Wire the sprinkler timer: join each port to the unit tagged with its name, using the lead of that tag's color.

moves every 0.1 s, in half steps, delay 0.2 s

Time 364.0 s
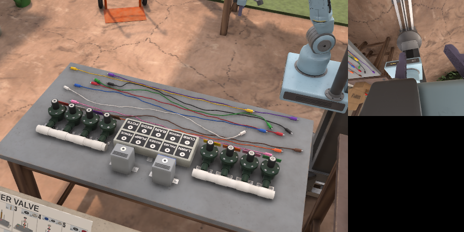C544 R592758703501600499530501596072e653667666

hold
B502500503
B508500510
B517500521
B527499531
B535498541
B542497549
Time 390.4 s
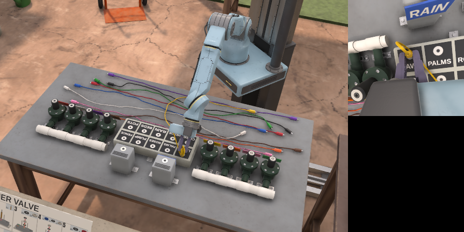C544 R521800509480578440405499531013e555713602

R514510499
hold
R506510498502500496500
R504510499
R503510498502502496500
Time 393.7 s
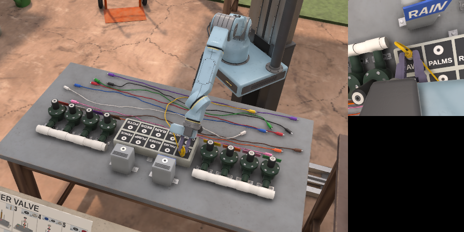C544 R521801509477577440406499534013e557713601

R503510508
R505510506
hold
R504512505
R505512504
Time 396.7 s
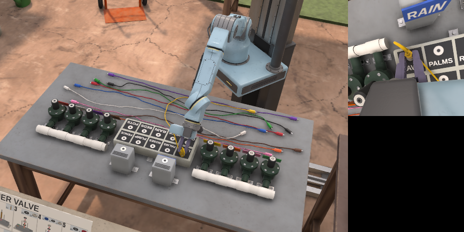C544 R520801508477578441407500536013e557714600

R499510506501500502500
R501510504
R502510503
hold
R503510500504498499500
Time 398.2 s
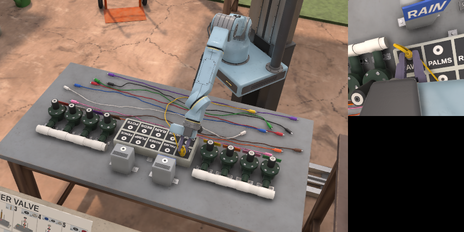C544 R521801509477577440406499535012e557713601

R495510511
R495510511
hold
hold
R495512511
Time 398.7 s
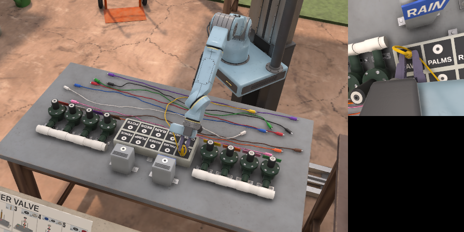C544 R521801510477577440406499535012e557713601

R495516511
R495522511
R494526509
R494530509
R494532509
R494534509
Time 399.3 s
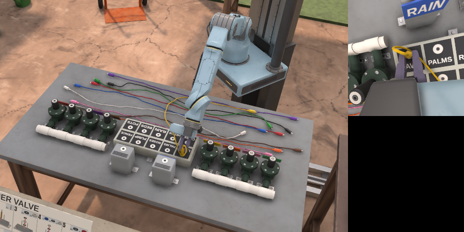C544 R521801510477576439406499535012e557713601

R494536509506502498500
R494542509
R494546509
R498502497500500500500
hold
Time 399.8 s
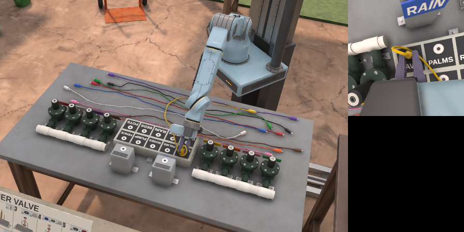C544 R521802510476575438406499535012e556714600

hold
R496496498
hold
hold
R496502498
R496506498
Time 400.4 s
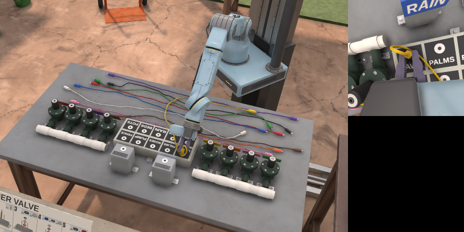C544 R521803510477576439406499535012e556713601

hold
hold
R499502498500500500500
hold
hold
hold
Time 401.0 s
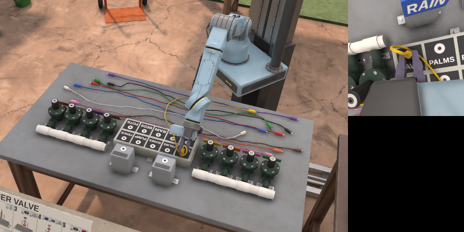C544 R521803510477576439406499535012e556713601

R500500500
hold
hold
hold
R500500500500500500515
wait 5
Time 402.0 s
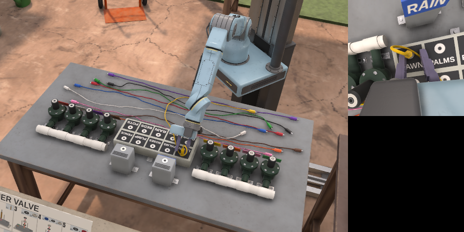C544 R521803510477576439406499534027e556713601

R506480508502502499500
R511456519502504496500
R516432525505508489500
R518426524508512484500
R533438521512516479500
R549462516516518474500
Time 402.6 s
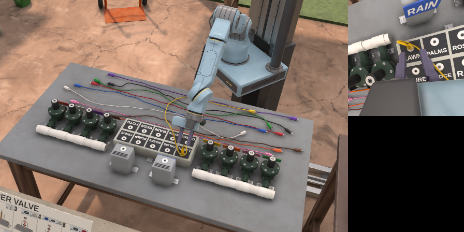C544 R524790515479579443408505540027e560703606

R560482511516520471500
R565492512514522472500
R571496513514520472500
R573498511514520472500
R573502511514520472500
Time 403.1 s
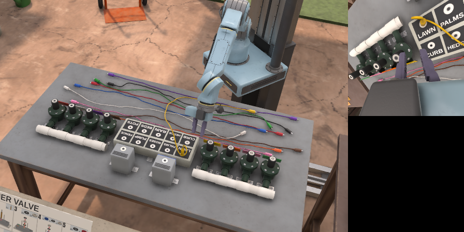C544 R541784518491590457421520558027e570698607

R577504511516520471500
R574504510514520472500
R576504509514520472500
R577506511514520472500
R580508511514520472500
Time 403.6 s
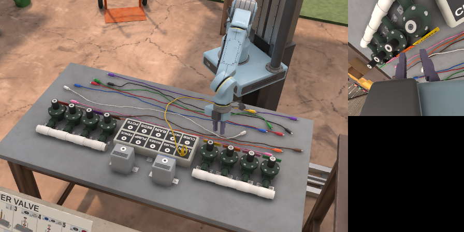C544 R561785521509595470441529575027e576698606

R580508511515522469500
R581508510515520469500
R578508508514520472500
R579510509514520472500
R578510508514520472500
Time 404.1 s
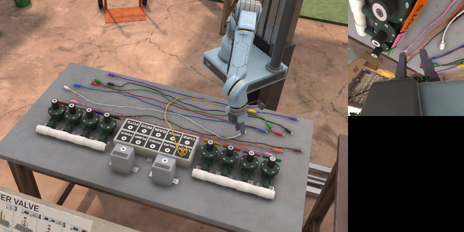C544 R583786524530593479466531589027e581699605

R578512508514520472500
R576514506514520472500
R578516508515520469500
R576518506513520471500
R574520506514520472500
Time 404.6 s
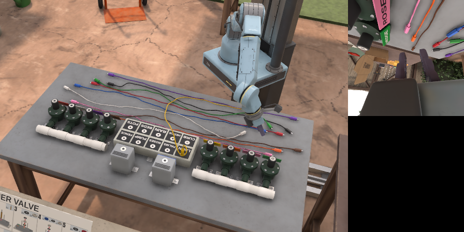C544 R604790526550585484492523597027e583702602

R574524503514520472500
R573530501514520472500
R573540501514520472500
R564544500513520473500e507538475
R550546498511516477500
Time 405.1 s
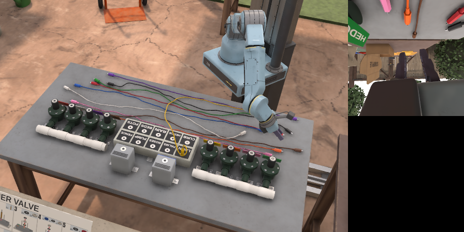C544 R624797527568572483515509598027e585708598

R535540497507512482500
R515524497
R504508499500502497500
hold
hold
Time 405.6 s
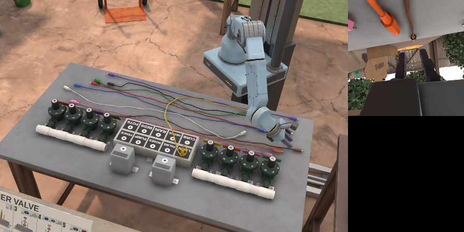C544 R633805526575563480525500597027e585716593

R511506502
R525514504
R538526504502498499500
R538530504
R530532503
R521528502
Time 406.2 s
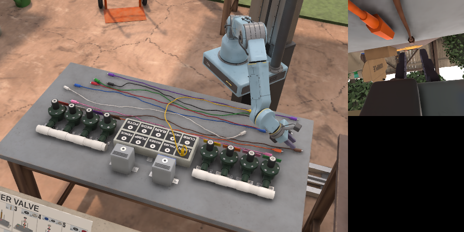C544 R638809527575563482524499597027e588719592

R510518500
hold
hold
hold
hold
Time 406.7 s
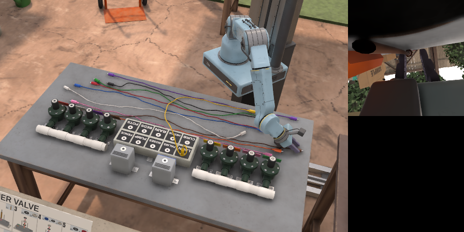C544 R642814527575563481524499597027e589722590

R500504500
R500508500
R500510500
R500500500
hold
hold
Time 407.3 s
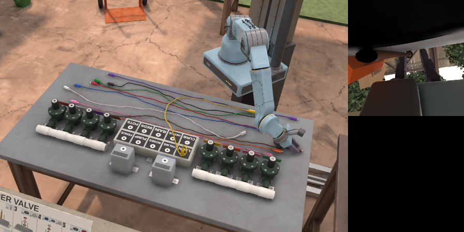C544 R642815527575563482524499597027e589722590

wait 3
R500500500500500500473
R500500500497500500500
R500502500
R499502498
hold
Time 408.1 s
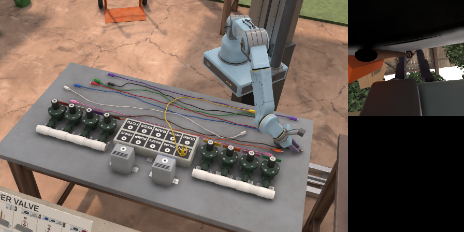C544 R642815527575563481524500597014e589722590

hold
R491480501496496505500
R480458507493490510500
R469448512489486513500
R460450517487484517500
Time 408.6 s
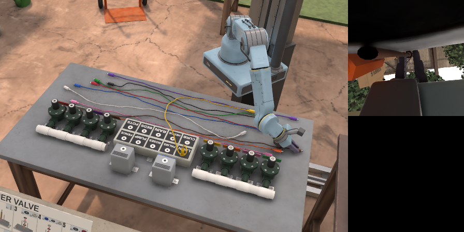C544 R641812527574564481522503597013e589718592

R451454518486480518500
R448458523485480521500
R444464521484480522500
R440466524484478522500
R437468526484476522500
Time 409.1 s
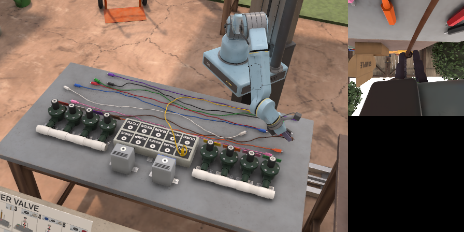C544 R629799533566574484504518598013e586704600

R437470526482476523500
R434472526483478525500
R430474524483478525500
R431476521482476523500
R430478519482476523500
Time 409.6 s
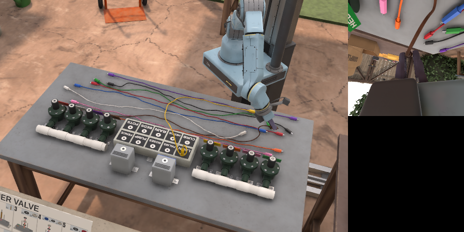C544 R611791540552584484477532592013e582693610

R427480519483476525500
R430482516483476525500
R426482514482476526500
R425484513482478523500
R425486510484478522500
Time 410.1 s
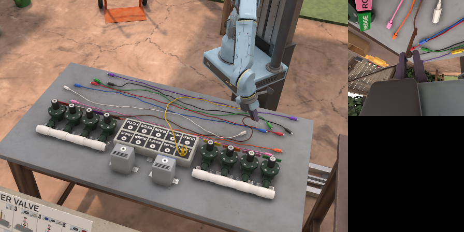C544 R591786545536591479449538577013e578685618

R424488508482476523500
R423490507483476525500
R422492505482478523500
R421492503482478523500
R420492502482478523500
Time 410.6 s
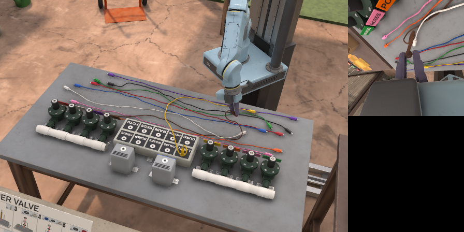C544 R570782547522593470426536556013e570682625

R418494496482476526500
R417496491482476523500
R417498484482476523500
R416500480482478523500
R412504468480478524500
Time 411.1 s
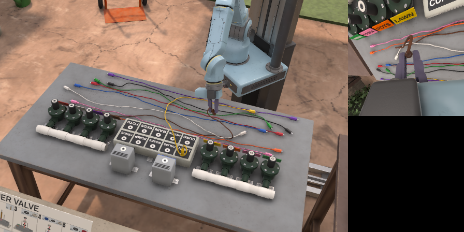C544 R548781546510590457409525532013e558683629

R410508454480476524500
R416512440484478522500
R421516429486482518500
R430526427489486515500
R435534431488488514500
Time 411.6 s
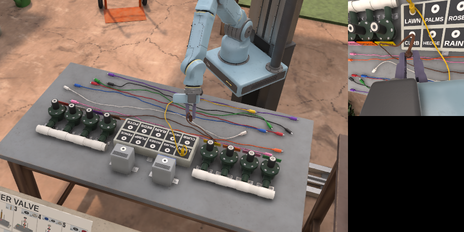C544 R525782534502583444401508508013e542694625

R445540438490490510500
R449546448493492508500
R464546462
R477540475498500501500
R489524485498500501500
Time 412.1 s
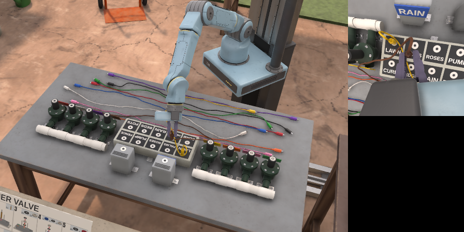C544 R508793518500578438400498498013e531713616

hold
hold
hold
hold
R502504499
R503508498
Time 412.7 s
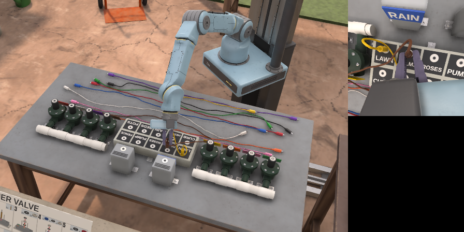C544 R506797515499578437400498498013e530717614

R503510498
R502512499
R502512499
R500512500
R500512500
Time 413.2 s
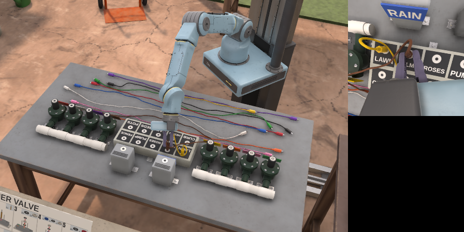C544 R506799515499578437400498498013e530718613

R500518500
R500522500
R500526500
R500528497
R500524497
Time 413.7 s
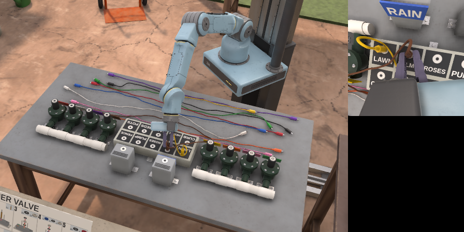C544 R506801515499577436400497498013e529719613

R500526497
R500530497
R500536497
R500540497
R500504497504500499500
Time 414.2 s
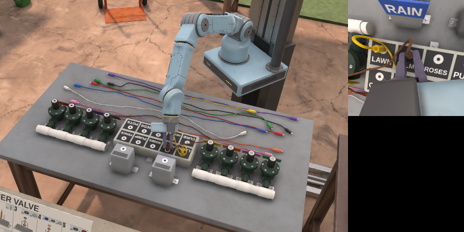C544 R506801515499576435400497498013e529720613

hold
hold
hold
hold
hold
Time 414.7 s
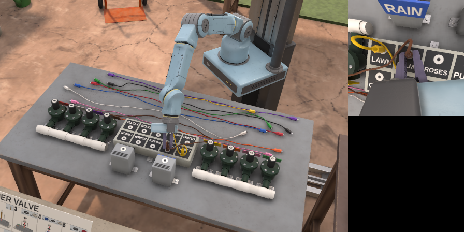C544 R506802515499577437400497498013e529719613

R502500499502500499500
R502498499
R502496499
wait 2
R502496499500500500513
hold
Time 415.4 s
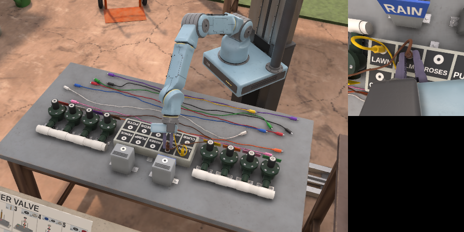C544 R506802515499578437400498498013e530719613

R500498500
hold
R500490507
R503472518502502499500
R504452526507510500500
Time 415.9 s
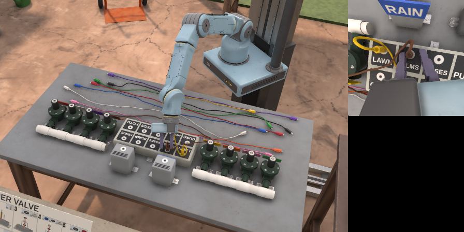C544 R507801515499578438400498498027e530718613

R503436528512518499500
R510434525515524497500
R520446525516530491500
R538466524515532487500
R548482525515530484500
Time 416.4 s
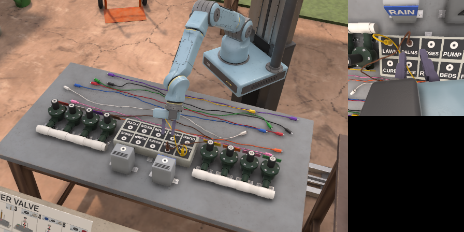C544 R509786522492584447401501516027e543703614

R554490527514530482500
R559494526513530481500
R564498527512530479500
R563500526510528480500
R562500527510528480500
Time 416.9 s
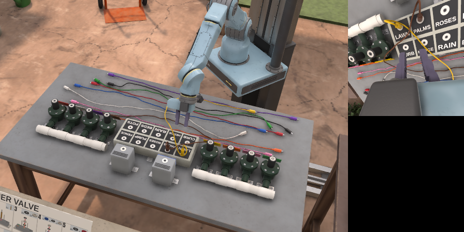C544 R524783530494591460411514544027e558695614

R564500527511530477500
R567502528511530477500
R567502528511528477500
R569504526511528477500
R566504526509528479500
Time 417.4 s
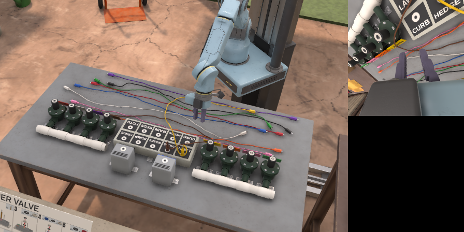C544 R542783537503595470431524568027e568690615

R568504525508528477500
R568502525508528477500
R569504526508528477500
R569506526508528477500
R568506525508528477500
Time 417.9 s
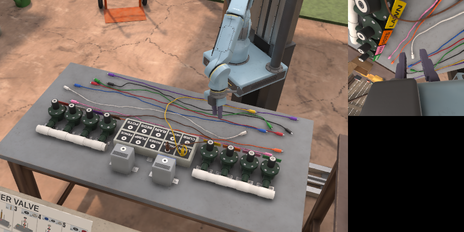C544 R561784544516595475458530586027e575686618

R569506526508528477500
R568504525508526477500e521490509
R568506525508528477500
R568508522508528477500
R568508522505528476500
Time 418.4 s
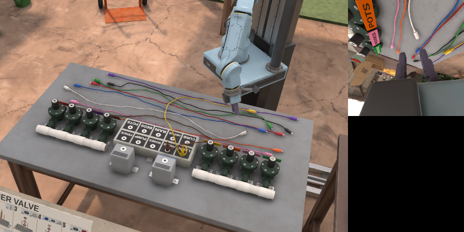C544 R580786551530592476489529595027e581683621

R564508520505528476500
R567510520505528476500
R567510520505528476500
R566512519505530476500
R565512517504530475500
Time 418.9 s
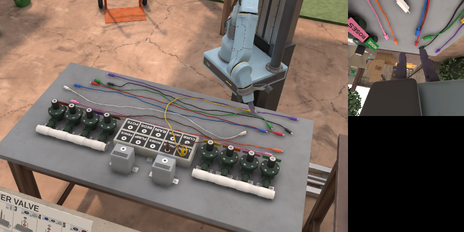C544 R598788557542586470521522595027e583681623

R563514516502528476500
R562516514501528477500e506506491
R558518512501528477500e528508487
R559522509501528477500e544512483
R556524506499530478500e549516479
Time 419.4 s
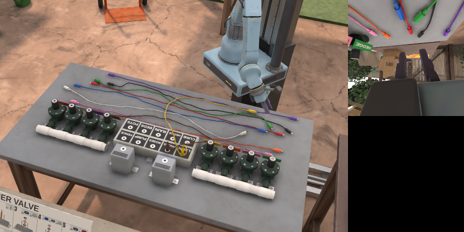C544 R615792561550577460550512586027e585682622

R553528501498530477500e550524473
R546534496496530478500e552532467
R539538492494528482500e551538465
R527534490493522488500
R516526491494516492500
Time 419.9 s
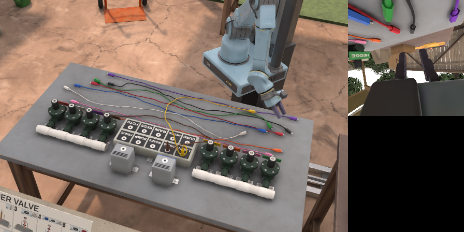C544 R629800561551566444573502569027e599689614

R506514495
R500504500499502498500
hold
hold
R516512491
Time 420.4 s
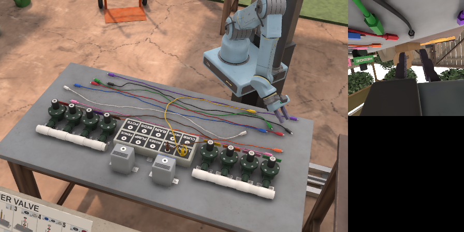C544 R630804560549562439578501563027e603693611

R528526484503500500500
R528538484
R516540488
R508536494
R503526498
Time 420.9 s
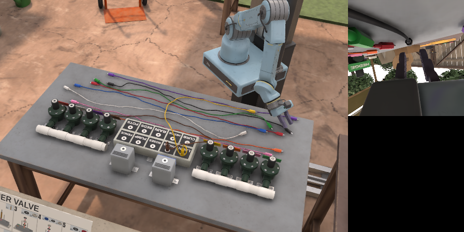C544 R635811557549563440578500563027e607700606

R500514500
hold
hold
R499500498500500500473
hold
R500500500
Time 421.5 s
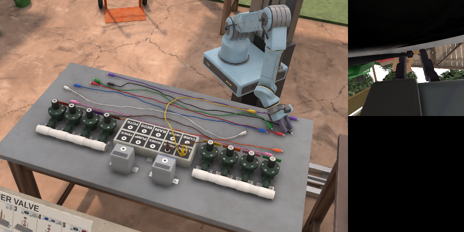C544 R636815556549563440578500563027e608703604

hold
hold
hold
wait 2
R492482503502494503500
R484462505506488508500
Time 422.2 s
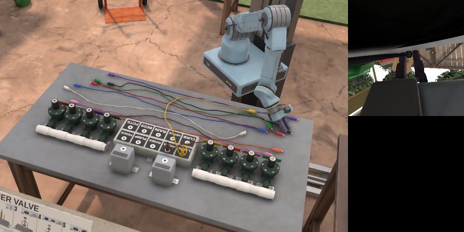C544 R636815556549563440578500563013e608703604

R474456509507482510500
R468458511507478512500
R464462512508476514500
R462464516507474517500
R459470515507472517500
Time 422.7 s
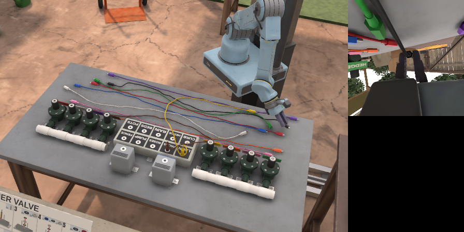C544 R630805558551570450567503574013e597691611

R459472515507474517500e432476525
R459474512507476517500e440480524
R459478512505476516500e472480523
R463480514505476516500e511480522
R457478519506472518500e525480524
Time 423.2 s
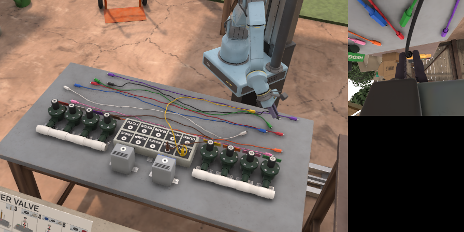C544 R619797562550580467547507588013e583685618

R450478519507470520500
R446478517508468521500
R445478516507468522500
R441480514504468522500
R439482512501468522500
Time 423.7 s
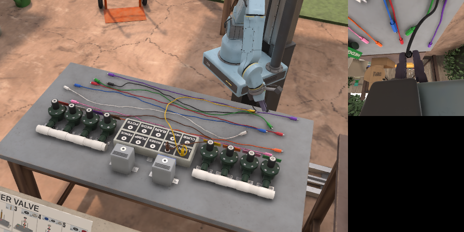C544 R606791567541590485520508598013e588680624

R437482509500468520500
R432482505498468521500
R430484502498470521500
R430486502497470522500
R426486500495468521500
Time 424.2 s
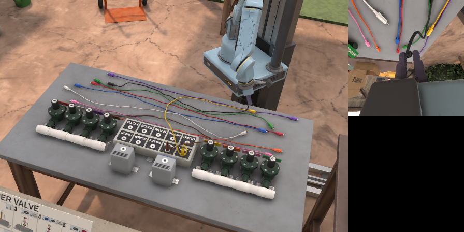C544 R588786569526596494488509599013e586678628

R423488497494468519500
R421488493493470520500
R420488492490470520500
R419490490489470518500
R415492488489468518500
